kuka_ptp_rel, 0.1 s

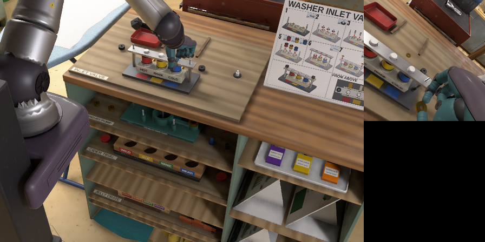R joints 1 49 -31 106 -70 -31 68, 552 -179 1036, 0 0 -100, 100 -9 0, 7, tips 17 30 107, 19 58 109, 7 45 63, -10 43 56, -22 42 51. Torso joints 882. Base. Camera -533 -506 1856, 70 20 -68, 29 -96 3

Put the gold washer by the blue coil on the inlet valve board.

PTP_REL {A1 0.02, A2 -0.04, A3 -0.02, A4 0.07, A5 0.03, A6 -0.05, A7 -0.07}
GRIP(0.0)
SET_base({forward 26.6, left 0.1, turn_left 0.04})
